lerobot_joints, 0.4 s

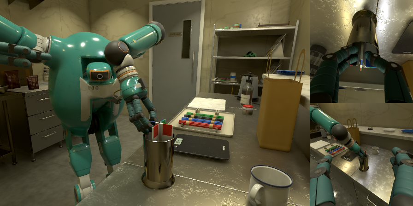R joints -49 133 28 84 43 66 150, 505 -297 351, 39 91 -15, 92 -39 -1, 126, tips 0 -75 146, 12 74 147, -12 74 147. L joints 112 14 -102 62 83 -71 11, 599 -47 162, 48 18 -86, -42 91 -5, 13, tips 0 16 145, 12 -15 147, -12 -14 146. Torso joints 481. Base. Camera 1012 -350 350, -77 59 -23, 61 80 1
{"right_j1.pos": -49.1, "right_j2.pos": 133.4, "right_j3.pos": 27.8, "right_j4.pos": 84.1, "right_j5.pos": 43.3, "right_j6.pos": 65.8, "right_j7.pos": 150.3, "right_grip.pos": 100, "right_thumb_x.pos": 0.0, "right_thumb_y.pos": -74.9, "right_thumb_z.pos": 145.6, "right_index_x.pos": 11.5, "right_index_y.pos": 73.7, "right_index_z.pos": 146.7, "right_middle_x.pos": -11.5, "right_middle_y.pos": 73.7, "right_middle_z.pos": 146.7, "left_j1.pos": 112.4, "left_j2.pos": 14.2, "left_j3.pos": -101.6, "left_j4.pos": 62.5, "left_j5.pos": 82.7, "left_j6.pos": -70.7, "left_j7.pos": 11.4, "left_grip.pos": 10, "left_thumb_x.pos": 0.0, "left_thumb_y.pos": 15.6, "left_thumb_z.pos": 145.4, "left_index_x.pos": 11.5, "left_index_y.pos": -14.7, "left_index_z.pos": 146.9, "left_middle_x.pos": -11.5, "left_middle_y.pos": -14.4, "left_middle_z.pos": 146.3, "t1.pos": 480.5, "forward.pos": 0.0, "left.pos": 0.0, "turn_left.pos": 0.0}

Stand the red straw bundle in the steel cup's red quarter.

{"right_j1.pos": -49.0, "right_j2.pos": 133.4, "right_j3.pos": 27.7, "right_j4.pos": 84.1, "right_j5.pos": 43.3, "right_j6.pos": 65.8, "right_j7.pos": 150.3, "right_grip.pos": 100, "right_thumb_x.pos": 0.0, "right_thumb_y.pos": -74.9, "right_thumb_z.pos": 145.6, "right_index_x.pos": 11.5, "right_index_y.pos": 73.6, "right_index_z.pos": 146.8, "right_middle_x.pos": -11.5, "right_middle_y.pos": 73.6, "right_middle_z.pos": 146.8, "left_j1.pos": 114.1, "left_j2.pos": 15.7, "left_j3.pos": -100.4, "left_j4.pos": 64.6, "left_j5.pos": 83.4, "left_j6.pos": -72.4, "left_j7.pos": 11.5, "left_grip.pos": 11, "left_thumb_x.pos": 0.0, "left_thumb_y.pos": 16.4, "left_thumb_z.pos": 145.3, "left_index_x.pos": 11.5, "left_index_y.pos": -15.3, "left_index_z.pos": 146.9, "left_middle_x.pos": -11.5, "left_middle_y.pos": -14.8, "left_middle_z.pos": 146.3, "t1.pos": 480.6, "forward.pos": 0.0, "left.pos": 0.1, "turn_left.pos": 0.0}
